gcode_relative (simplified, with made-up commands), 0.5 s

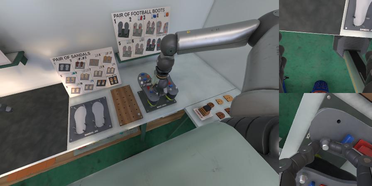R 442 -268 147, 1 1 -100, 83 55 1, 13, tips 0 -18 145, 23 104 128, 0 13 144, -23 104 128. L 453 424 333, 0 0 -100, 0 -100 0, 126, tips 0 76 145, 23 -74 147, 0 -74 147, -23 -74 147. Base. Head -21 53. Camera 124 -26 660, 56 -22 -80, -36 -93 0

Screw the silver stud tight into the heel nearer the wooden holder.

T1 G91 G1 X-6.5 Y24.8 Z26.1 A0.1 B0.1 C11.7 S15.4
T1 M100 (middle) 0.0 1.3 1.0
T2 G91 G1 X0.0 Y-0.8 Z0.3
